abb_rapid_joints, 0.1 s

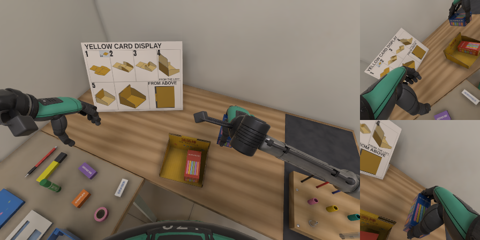R joints 25 49 -52 136 2 -94 83, 406 -152 146, 20 2 -98, 92 -35 18, 96, tips 14 -8 124, 21 106 124, 4 104 126, -13 105 121, -28 100 105. L joints -8 40 20 138 60 -91 -5, 350 269 210, -3 0 -100, -87 49 2, 68, tips 15 -6 124, 21 -88 125, 4 -89 125, -12 -89 122, -27 -88 109. Torso joints 343. Base. Head 0 49. Camera 94 0 575, 63 0 -78, 0 -100 0
T_ROB_R: MoveAbsJ [25.5,48.5,-51.7,135.8,1.8,-93.8,82.5], vmax, fine, tool0;
T_ROB_R: g_MoveTo 96.0;
T_ROB_R: Set_thumb [14.3,-7.8,124.0];
T_ROB_R: Set_index [20.9,106.3,124.0];
T_ROB_R: Set_middle [3.8,104.0,125.8];
T_ROB_R: Set_ring [-12.9,105.0,120.9];
T_ROB_R: Set_little [-28.2,100.3,104.5];
T_ROB_L: MoveAbsJ [-8.4,40.1,19.8,138.2,59.5,-90.7,-5.3], vmax, fine, tool0;
T_ROB_L: g_MoveTo 68.0;
T_ROB_L: Set_thumb [15.0,-5.5,124.3];
T_ROB_L: Set_index [21.1,-88.3,125.2];
T_ROB_L: Set_middle [3.7,-88.7,125.2];
T_ROB_L: Set_ring [-12.1,-89.3,121.7];
T_ROB_L: Set_little [-26.8,-88.2,109.4];
Set_torso [343.2];
Set_base [0.0,0.0,0.0];
Set_head [0.0,48.8];

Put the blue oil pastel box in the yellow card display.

T_ROB_R: MoveAbsJ [27.0,39.6,-57.8,139.3,-3.9,-103.9,81.2], vmax, fine, tool0;
T_ROB_R: g_MoveTo 83.1;
T_ROB_R: Set_thumb [12.4,34.2,125.0];
T_ROB_R: Set_index [20.1,78.9,128.9];
T_ROB_R: Set_middle [3.8,89.7,126.5];
T_ROB_R: Set_ring [-12.2,93.9,122.8];
T_ROB_R: Set_little [-28.2,100.5,104.8];
T_ROB_L: MoveAbsJ [-8.5,40.1,19.9,138.1,59.5,-90.7,-5.4], vmax, fine, tool0;
T_ROB_L: g_MoveTo 67.8;
T_ROB_L: Set_thumb [15.1,-4.9,124.3];
T_ROB_L: Set_index [21.1,-88.2,125.2];
T_ROB_L: Set_middle [3.6,-88.5,125.2];
T_ROB_L: Set_ring [-12.6,-89.6,121.7];
T_ROB_L: Set_little [-27.3,-91.3,108.6];
